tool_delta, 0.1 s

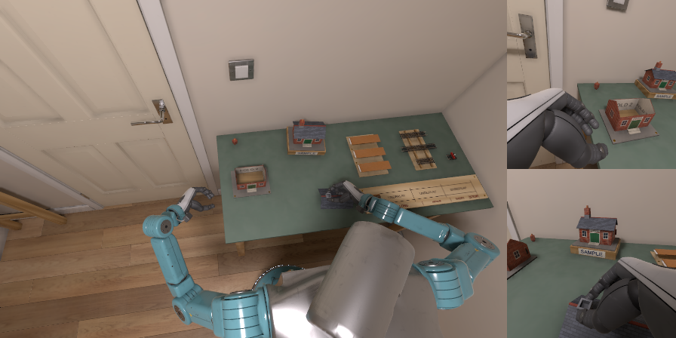R 332 985 350, -67 75 -1, -2 0 100, 5, tips 15 32 124, 16 60 126, 6 44 70. L -140 904 297, 73 67 9, 20 -8 -98, 25, tips 15 -27 124, 21 -67 125, 4 -66 125. Base. Camera 1026, 2 90 43, 100 -2 0

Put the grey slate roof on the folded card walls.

R500500500500500500495t501516495i503485494m500500495 L500500500500500500501t500500500i500500500m500500500 B500500500
